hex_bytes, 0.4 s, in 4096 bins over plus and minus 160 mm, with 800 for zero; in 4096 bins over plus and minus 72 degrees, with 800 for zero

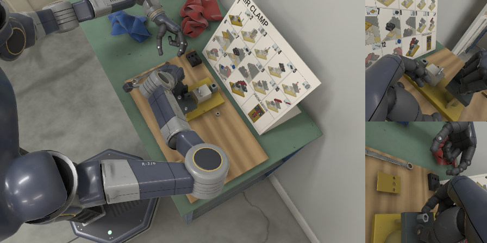R -53 931 502, 22 98 -2, 5 1 100, 9, tips 15 30 124, 15 64 125, 6 44 70, -10 40 62, -21 39 56. L -63 910 633, -8 46 -88, -100 0 9, 51, tips 15 -14 124, 23 -79 125, 7 -80 126, -10 -40 65, -21 -39 59. Base. Camera 1049, -2 93 37, 100 2 0

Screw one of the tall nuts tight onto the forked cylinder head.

7FA7FE80478F7F95E3E868008008008008008008027FD8257FE8048147F87FE8298027FE80380080080079C800800800800800800800800800800800800800800800800800800
